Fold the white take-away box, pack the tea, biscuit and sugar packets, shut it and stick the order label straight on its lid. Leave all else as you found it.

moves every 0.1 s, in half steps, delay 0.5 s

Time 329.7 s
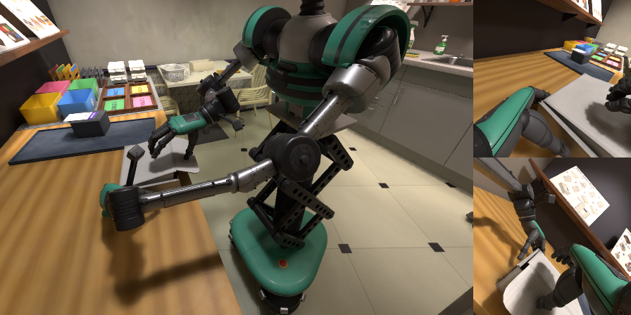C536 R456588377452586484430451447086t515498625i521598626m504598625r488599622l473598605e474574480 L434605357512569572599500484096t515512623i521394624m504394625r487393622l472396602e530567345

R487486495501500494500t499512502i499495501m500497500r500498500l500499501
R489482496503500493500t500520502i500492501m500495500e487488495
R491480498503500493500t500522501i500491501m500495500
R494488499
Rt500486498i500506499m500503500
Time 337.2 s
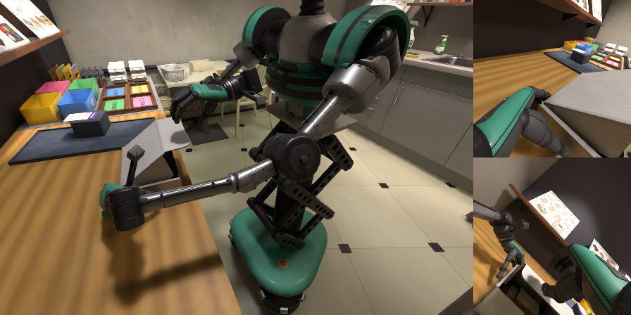C536 R467564383437574477439434457030t515526624i521570625m504572625r488570622l473572609e474574476 L434605357512569572599500484096t515512623i521394624m504394625r487393622l472396602e530567345

R501480504t500503500i500496500m500495500r500495500l500496500
R501480504t500503500i500495500m500495500l500496500
R500480502t500503500i500495500m500495500r500495500l500496500
R498480502498502500500t500504500i500495500m500495500r500495500l500496500
R501482504t500504500i500495500m500495500r500495500l500496500
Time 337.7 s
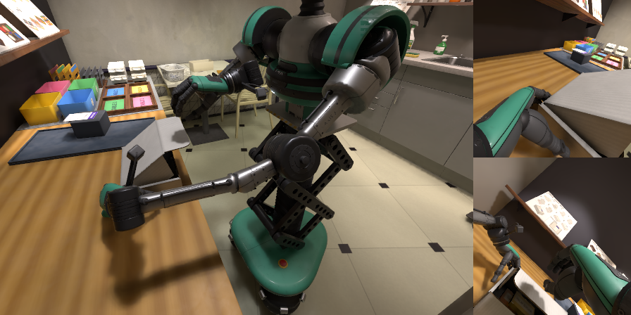C536 R467559384436574476438433458019t515530624i521563625m504565625r488563622l473565609e473573474 L434605357512569572599500484096t515512623i521394624m504394625r487393622l472396602e530567345

R500488502t500504500i500495500m500495500r500495500l500496500
Rt500504500i500496500m500495500l500496500
Rt500504500l500497500
Rt500504500
R504506501498500502500t500506498i500495498m500498499
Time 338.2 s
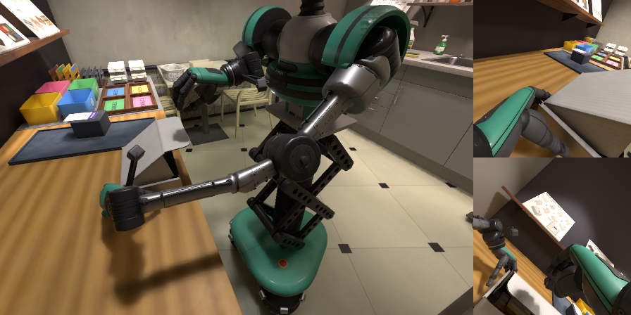C536 R467554385437574476437433460006t515535624i521556626m504557625r488556622l472559609e472572472 L434605357512569572599500484096t515512623i521394624m504394625r487393622l472396602e530567345

R519536502490502512500t502519492i499488495m500495497e516522519
R534566505482506522500t503523490i499486494m500494497e546554535
R534578505481504525500t502513495i499492497m500497499e556560543
R525572503484502522500t501502499i499496498m501500500
R506562499490502519500t500499500i498498499
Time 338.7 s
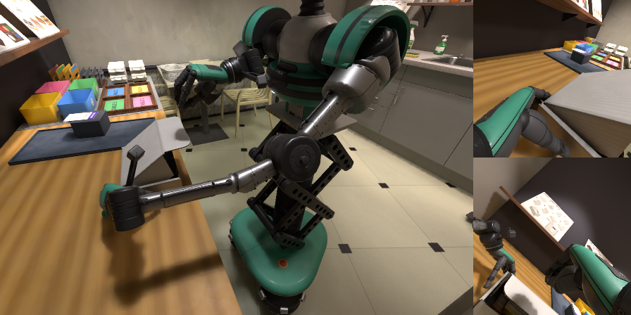C536 R467552385436574476437433460000t515540625i521552626m504551625r488551622l472553609e472571471 L434605357512569572599500484096t515512623i521394624m504394625r487393622l472396602e530567345

R491550496493500514500
R489530496495500507500
R496512499
hold
hold
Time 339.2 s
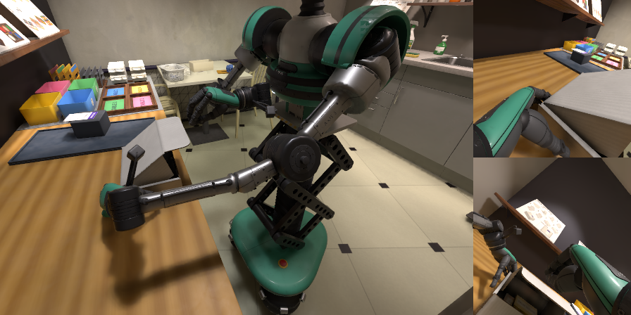C536 R472567385425559470448420471000t515543623i522551626m504549625r488551622l472553609e481581479 L434605357512569572599500484096t515512623i521394624m504394625r487393622l472396602e530567345

R491494496
R480490492500500502500
R475484489499500504500
R473482489497500507500
R471488488497500507500e485486497
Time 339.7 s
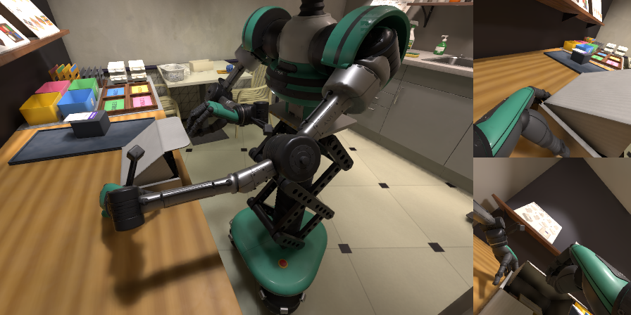C536 R471573385421553468453415474000t515542624i521551626m505549625r488551622l472553609e482582482 L434605357512569572599500484096t515512623i521394624m504394625r487393622l472396602e530567345

R469498488497500507500e485486499
R469510488497500507500 Li500502501
R469520490
R471526490498500502500i500495499r500496500l500496500
R471526490t501506498r499500500l500499500 Li501504502
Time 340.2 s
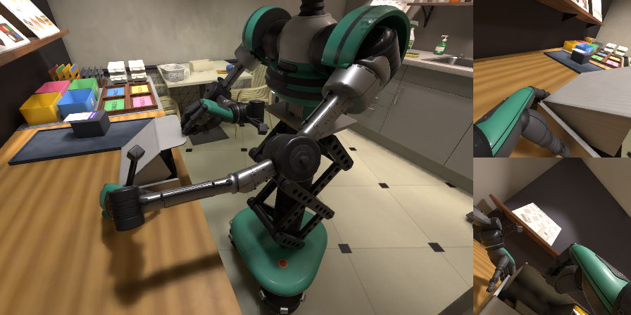C536 R466570383420551468456414475000t515542624i521551626m505549625r488551622l472553609e480581481 L434605357512569572599500484096t515512623i521394624m504394625r487393622l472396602e530567345

R471526490t501505499i499493498m500498500r500497500l500497500 Li501505502
R473524489502500498500l500498500
R482516494 Li501505502
Rt501507497i499496498r500503500l500503500
R498502500
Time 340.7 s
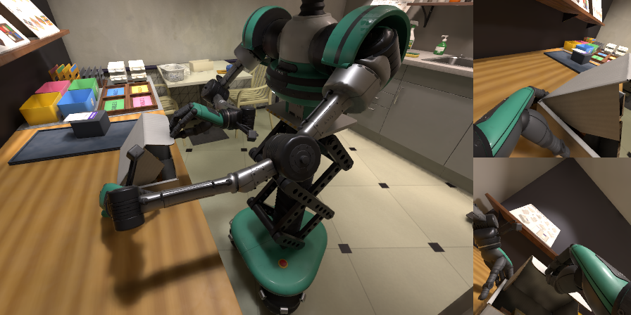C536 R459573380418546467460412477000t515542623i522552626m505550625r488550622l472552609e478579481 L434605357512569572599500484096t515512623i521392623m504394625r487393622l472396602e530567345

Rt501509497i499496498 Li500505502
R498502500t502511496i499495498m500499499
R493508497502502498500t502513496
R487516495503502495500t502514495i500494497
R484518493503502493500t503515495m500498499
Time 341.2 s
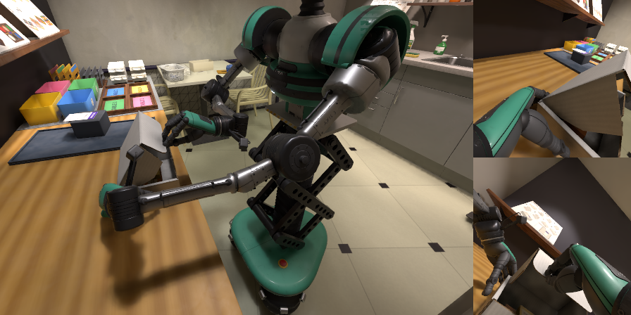C536 R454577378418547468459412476000t514541624i521549625m505548625r488548622l472550609e478579481 L433605357512569572599500484096t515512623i521394624m504394625r487393622l472396602e530567345

R482516492502502491500t503515494i499493497
R482514492504500489500t503516494i499492497m500497499r500498500l500499500
R480512492504500489500t503514495i499494497m500498499r500500499l501500500e493492495
R478510492504500491500l501500500
R480508492504500491500r500501500 Li501503501
